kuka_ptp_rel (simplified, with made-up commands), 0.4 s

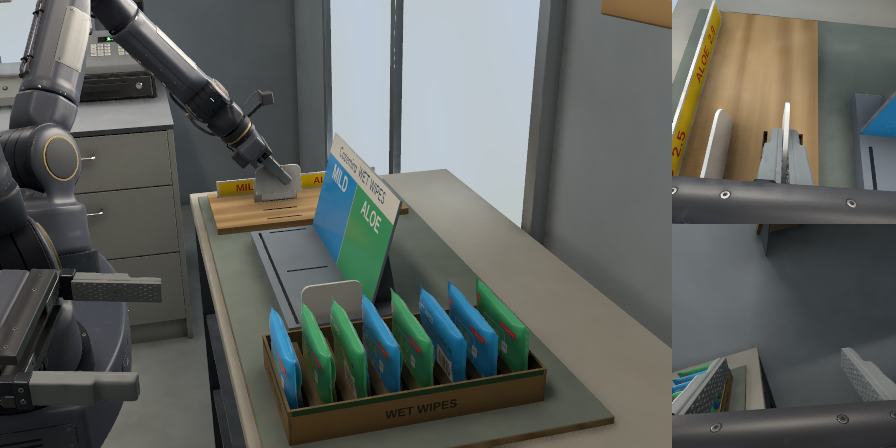R joints 66 -10 -42 138 82 90 38, 209 -457 301, 98 -19 -7, -20 -97 -14, 110. L joints 50 25 15 107 42 8 94, 497 455 102, 65 0 -76, 0 -100 0, 3. Torso joints 504. Base. Camera 234 -1009 611, 23 90 -38, 97 -25 -2

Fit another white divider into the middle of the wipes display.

L: PTP_REL {A1 0.05, A2 -2.64, A3 12.11, A4 13.22, A5 4.65, A6 -15.02, A7 1.32}
L: GRIP(0.2)
